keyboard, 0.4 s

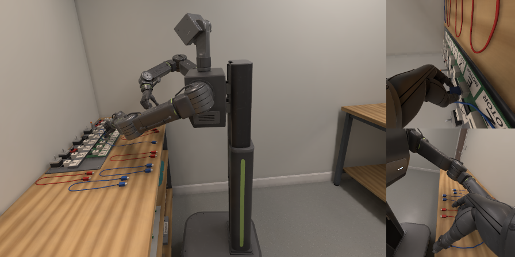R -228 328 1185, 45 88 -18, -36 -1 -93, 60, tips 13 -11 103, 13 88 104, 5 36 63, -8 33 56, -18 32 50. L -542 477 1235, -74 67 -6, 18 11 -98, 6, tips 12 -27 104, 13 -54 106, 6 -38 52, -8 -36 47, -18 -35 43. Base. Camera 526, -2 36 93, 100 6 0

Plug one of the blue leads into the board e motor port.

L> z10 thumb 0 10 0 index 0 -9 1 middle 0 1 3 ring 0 0 1 little 0 1 1
